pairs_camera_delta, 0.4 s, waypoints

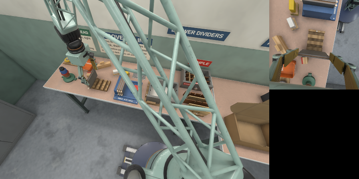R -327 -106 827, 0 53 85, -24 83 -51, 139. Camera 761, 0 -53 -85

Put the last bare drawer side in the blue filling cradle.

position x=+77 y=-12 z=-48 rotation rx=-0.1 ry=+0.0 rz=+0.0 grip=-12
